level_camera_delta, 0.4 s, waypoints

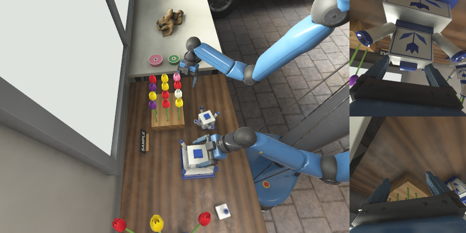R 15 794 672, -17 97 -20, 87 5 -49, 94. L 52 749 224, -72 70 -4, 7 1 -100, 94. Base. Camera 1618, -6 87 48, 100 7 0

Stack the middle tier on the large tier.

R500500500 L499483500 B500500500
